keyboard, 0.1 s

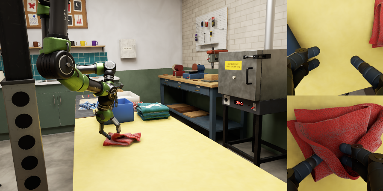R -172 389 1064, 36 93 -6, 93 -37 -9, 25, tips 0 -26 145, 12 16 146, -12 16 146. L -197 275 1256, 10 99 3, -16 4 -99, 52, tips 0 35 146, 12 -34 147, -12 -34 147. Base. Camera 1227, -1 17 99, 100 4 0

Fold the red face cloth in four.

R> a1 z21 L> x1
